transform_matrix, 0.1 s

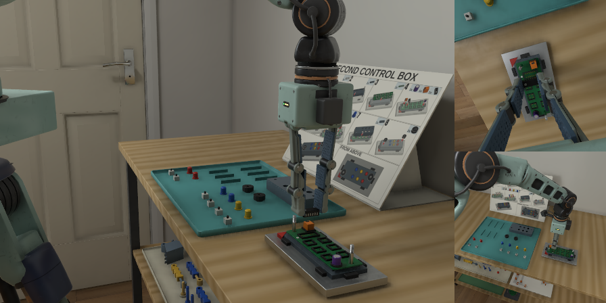R 632 55 88, 0 0 -100, 80 60 0, 27. Base. Camera 708 -655 338, -28 93 -24, 96 29 0
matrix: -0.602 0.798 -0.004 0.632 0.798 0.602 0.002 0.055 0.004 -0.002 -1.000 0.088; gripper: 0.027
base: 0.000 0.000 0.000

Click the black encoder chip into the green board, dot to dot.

matrix: -0.607 0.795 -0.005 0.633 0.795 0.607 0.000 0.055 0.002 -0.004 -1.000 0.087; gripper: 0.000
